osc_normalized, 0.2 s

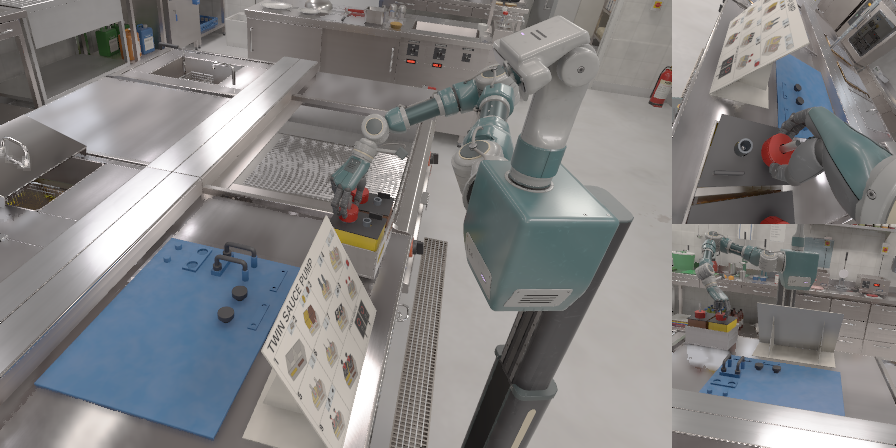R 276 -424 177, -1 0 -100, 71 70 -1, 43, tips 15 18 124, 24 76 125, 6 77 125, -10 42 57, -22 42 51. Base. Camera 475 683 892, -12 -82 -57, -99 10 8

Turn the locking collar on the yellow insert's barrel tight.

[-0.005, 0.005, 0.004, 0.008, 0.002, -0.429, 0.40, 0.000, 0.000, 0.000, 0.000, 0.000, 0.000, 0.000, 0.000, 0.000, -0.001, 0.007, -0.006, 0.000, 0.000, 0.000, 0.000, 0.000, 0.000]
